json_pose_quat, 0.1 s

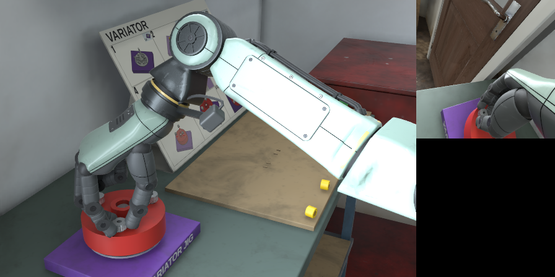R 611 24 891, 1 0 -100, 76 65 0, 9, tips 20 41 148, 31 70 150, 7 69 149, -14 49 72. Camera 238 451 1278, 44 -79 -43, -88 -48 0
{"arm": {"position": [0.611, 0.024, 0.891], "rotation": [0.003, 0.417, 0.909, 0.000], "gripper": 0.009, "thumb": [0.020, 0.041, 0.148], "index": [0.031, 0.070, 0.150], "middle": [0.007, 0.069, 0.149], "ring": [-0.014, 0.049, 0.072]}}

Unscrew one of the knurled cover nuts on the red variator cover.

{"arm": {"position": [0.612, 0.024, 0.891], "rotation": [0.000, 0.252, 0.968, 0.000], "gripper": 0.000, "thumb": [0.021, 0.059, 0.142], "index": [0.029, 0.060, 0.147], "middle": [0.007, 0.061, 0.145], "ring": [-0.014, 0.050, 0.070]}}
